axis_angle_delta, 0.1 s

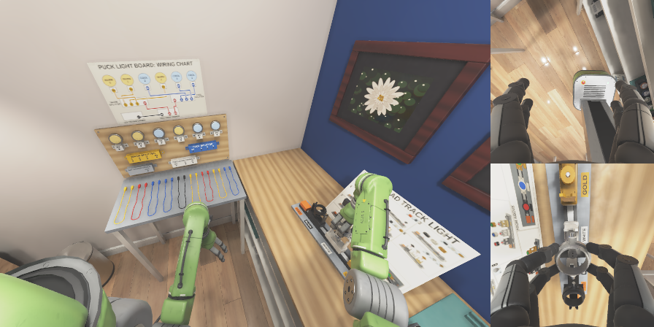R 565 -302 159, 0 0 -100, -54 84 0, 38, tips 19 -26 146, 18 28 146, -18 28 146, -18 -26 146. L 391 243 78, 0 0 -100, 0 -100 0, 126, tips 18 74 147, 18 -74 147, -18 -74 147, -18 74 147. Base. Camera 118 18 794, 77 17 -62, 22 -98 0

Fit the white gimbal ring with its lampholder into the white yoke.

right position: 0.0 0.0 -0.4; rotation: 0.32 -0.90 -0.30 0.4; gripper: 2.2; thumb: -0.1 3.1 -1.4; index: 0.1 -4.6 -2.5; middle: 0.1 -4.6 -2.4; ring: 0.1 4.5 -2.3
left position: 0.0 0.0 0.0
base: 0.0 0.0 0.0
